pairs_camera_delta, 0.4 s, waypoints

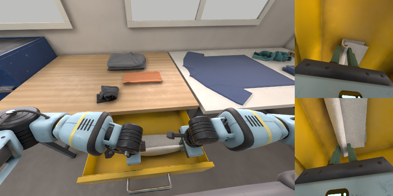R 169 235 472, -2 63 77, -11 -77 63, 22. L -53 254 457, -1 63 77, -10 -77 63, 21. Base. Head -6 46. Camera 1210, 0 -70 -72

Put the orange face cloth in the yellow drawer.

R: position x=+2 y=+5 z=-8 rotation rx=-2.8 ry=+0.0 rz=-0.7 grip=+10 | L: position x=+2 y=+6 z=-8 rotation rx=-2.8 ry=+0.0 rz=+0.0 grip=+11 | base forward=+0 left=+0 turn_left=+0.0 | head pan=+0.1 tilt=-0.1
